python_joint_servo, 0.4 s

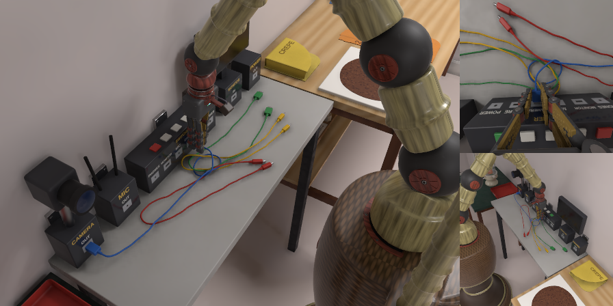R joints 3 34 0 113 1 28 -4, 598 -28 58, 8 0 -100, 0 100 0, 20. Torso joints 225. Base. Camera 49 683 910, 38 -60 -71, -85 -53 0
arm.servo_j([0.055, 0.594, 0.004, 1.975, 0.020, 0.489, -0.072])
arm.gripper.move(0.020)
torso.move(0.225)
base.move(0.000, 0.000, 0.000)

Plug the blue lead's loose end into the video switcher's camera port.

arm.servo_j([0.053, 0.620, -0.002, 1.935, 0.018, 0.505, -0.070])
arm.gripper.move(0.000)
